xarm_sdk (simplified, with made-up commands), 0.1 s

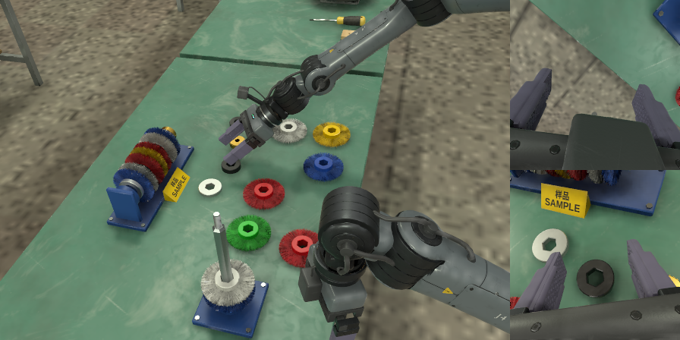R 580 -608 58, 80 -2 -60, -3 -100 0, 69. L 536 -21 188, 12 0 -99, 0 -100 0, 94. Base. Camera 686 345 850, -13 -73 -67, -97 23 -6
right.set_servo_cartesian([580.4, -608.0, 57.8, -179.9, -53.0, -1.7])
right.set_gripper_position(627)
left.set_servo_cartesian([536.3, -21.4, 188.5, -180.0, -6.9, 0.0])
left.set_gripper_position(850)
base.move(0.0, 0.0, 0.0)

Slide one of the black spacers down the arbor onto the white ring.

right.set_servo_cartesian([580.2, -606.9, 53.2, -179.9, -53.0, -3.2])
left.set_servo_cartesian([536.4, -21.2, 188.6, -180.0, -6.9, 0.0])
